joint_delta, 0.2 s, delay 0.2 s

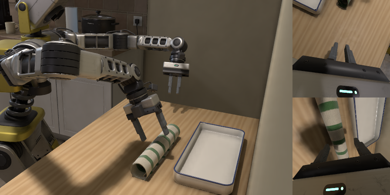R joints 117 48 -125 117 -110 70 6, 478 -247 77, 42 -20 -88, 80 -37 47, 77. L joints 88 24 -83 53 115 -84 107, 570 97 105, -10 -52 -85, -98 18 0, 22. Torso joints 380. Base. Camera 430 -1141 541, 2 93 -35, 100 -1 4

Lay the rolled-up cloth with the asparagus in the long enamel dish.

R415495514470432476513500 L499501500501500501500500 T501 B500500500
